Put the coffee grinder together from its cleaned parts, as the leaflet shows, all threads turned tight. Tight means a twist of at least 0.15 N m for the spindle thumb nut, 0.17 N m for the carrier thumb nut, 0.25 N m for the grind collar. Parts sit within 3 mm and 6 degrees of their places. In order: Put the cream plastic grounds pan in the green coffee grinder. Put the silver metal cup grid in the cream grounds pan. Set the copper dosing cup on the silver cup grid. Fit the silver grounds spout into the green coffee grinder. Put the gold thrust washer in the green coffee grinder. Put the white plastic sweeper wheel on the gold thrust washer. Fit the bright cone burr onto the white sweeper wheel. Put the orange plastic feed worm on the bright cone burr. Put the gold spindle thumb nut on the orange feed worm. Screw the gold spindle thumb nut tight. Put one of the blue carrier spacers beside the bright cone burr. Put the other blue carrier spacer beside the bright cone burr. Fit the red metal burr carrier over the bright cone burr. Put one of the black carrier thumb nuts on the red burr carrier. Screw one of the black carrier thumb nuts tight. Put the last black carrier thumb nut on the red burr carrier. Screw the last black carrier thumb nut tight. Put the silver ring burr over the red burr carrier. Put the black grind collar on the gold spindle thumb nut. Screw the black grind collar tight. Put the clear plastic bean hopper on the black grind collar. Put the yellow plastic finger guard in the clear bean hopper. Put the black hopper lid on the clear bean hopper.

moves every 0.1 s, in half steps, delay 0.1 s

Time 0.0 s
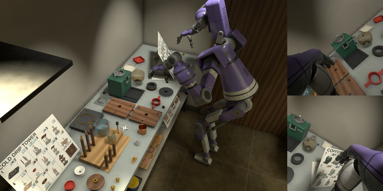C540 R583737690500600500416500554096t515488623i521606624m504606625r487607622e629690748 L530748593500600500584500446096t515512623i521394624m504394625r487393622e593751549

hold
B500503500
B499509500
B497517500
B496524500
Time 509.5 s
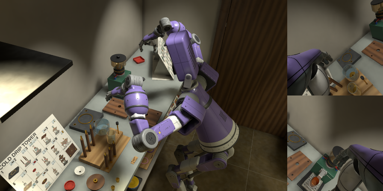C540 R515720636499600500403499524073t515503624i524591625m506591625r490541566e592717661 L472736518500600500585500447096t515524616i521382617m504381618r488381614e506725440

R539488483500502498500
R519494490
hold
hold
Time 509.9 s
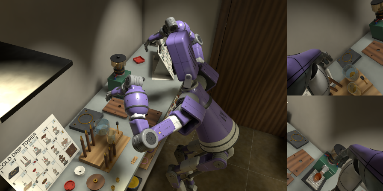C540 R520719634499600500403499525073t515503624i524591625m506591625r490541566e594717661 L472736518500600500585500447096t515524616i521382617m504381618r488381614e506725440

hold
hold
hold
hold
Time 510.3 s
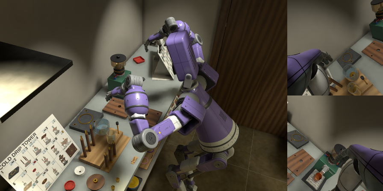C540 R520719634500600500403500525073t515503624i524591625m506591625r490541566e594716661 L472736518500600500585500447096t515524616i521382617m504381618r488381614e506725440

hold
hold
hold
hold
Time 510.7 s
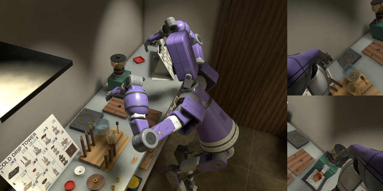C540 R520719634500600500403500525073t515503624i524591625m506591625r490541566e594716661 L472736518500600500585500447096t515524616i521382617m504381618r488381614e506725440

done
